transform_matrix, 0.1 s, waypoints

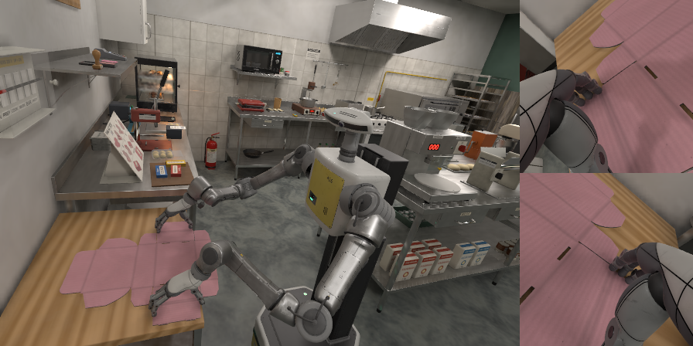R 680 -231 11, -2 0 -100, 100 -2 -2, 104, tips 8 -14 130, 24 123 129, 6 124 129, -11 119 128. L 684 172 8, -3 0 -100, -100 2 3, 104, tips 8 19 129, 26 -128 124, 7 -130 123, -11 -127 123. Base. Camera 731 831 785, -33 -85 -40, -94 31 13
right matrix: 0.019 1.000 -0.021 0.680 1.000 -0.019 -0.001 -0.231 -0.002 -0.021 -1.000 0.011; gripper: 0.104; thumb: 0.008 -0.014 0.130; index: 0.024 0.123 0.129; middle: 0.006 0.124 0.129; ring: -0.011 0.119 0.128
left matrix: -0.023 -0.999 -0.034 0.684 -1.000 0.023 0.000 0.172 0.001 0.034 -0.999 0.008; gripper: 0.104; thumb: 0.008 0.019 0.129; index: 0.026 -0.128 0.124; middle: 0.007 -0.130 0.123; ring: -0.011 -0.127 0.123
base: 0.000 0.000 0.000

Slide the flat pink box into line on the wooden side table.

right matrix: -0.001 0.998 -0.060 0.661 1.000 0.001 0.001 -0.218 0.001 -0.060 -0.998 0.001; thumb: 0.007 -0.016 0.129; index: 0.025 0.120 0.130; middle: 0.007 0.119 0.131; ring: -0.011 0.116 0.130
left matrix: -0.047 -0.998 -0.049 0.665 -0.999 0.046 0.004 0.187 -0.002 0.049 -0.999 0.003; thumb: 0.008 0.011 0.130; index: 0.025 -0.118 0.130; middle: 0.006 -0.121 0.129; ring: -0.011 -0.120 0.127
